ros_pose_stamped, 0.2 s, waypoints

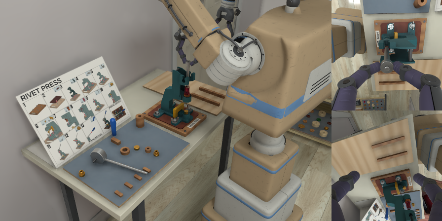R 421 -205 286, 3 17 -98, -99 17 0, 89, tips 0 -53 146, 0 53 146. L 355 69 296, 0 0 -100, 99 17 0, 16, tips 0 17 145, 0 -15 146. Base. Camera -429 935 853, 60 -57 -56, -69 -72 0
right_pose: {position: {x: 0.4206, y: -0.2046, z: 0.2861}, orientation: {x: -0.643, y: 0.761, z: 0.057, w: 0.068}}
right_gripper: {position: 0.0895}
right_thumb: {thumb_x: 0.0000, thumb_y: -0.0534, thumb_z: 0.1458}
right_index: {index_x: 0.0000, index_y: 0.0526, index_z: 0.1465}
left_pose: {position: {x: 0.3547, y: 0.0685, z: 0.2964}, orientation: {x: 0.645, y: 0.764, z: 0.003, w: 0.000}}
left_gripper: {position: 0.0157}
left_thumb: {thumb_x: 0.0000, thumb_y: 0.0169, thumb_z: 0.1455}
left_index: {index_x: 0.0000, index_y: -0.0154, index_z: 0.1463}
base: {forward: 0.0000, left: 0.0000, turn_left: 0.000}

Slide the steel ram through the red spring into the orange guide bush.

right_pose: {position: {x: 0.4202, y: -0.2050, z: 0.2862}, orientation: {x: -0.643, y: 0.761, z: 0.057, w: 0.068}}
right_gripper: {position: 0.0905}
right_thumb: {thumb_x: 0.0000, thumb_y: -0.0542, thumb_z: 0.1451}
right_index: {index_x: 0.0000, index_y: 0.0530, index_z: 0.1464}
left_pose: {position: {x: 0.3555, y: 0.0681, z: 0.2855}, orientation: {x: 0.645, y: 0.764, z: 0.004, w: -0.002}}
left_gripper: {position: 0.0021}
left_thumb: {thumb_x: 0.0000, thumb_y: 0.0020, thumb_z: 0.1391}
left_index: {index_x: 0.0000, index_y: 0.0060, index_z: 0.1363}
base: {forward: 0.0006, left: 0.0002, turn_left: -0.001}
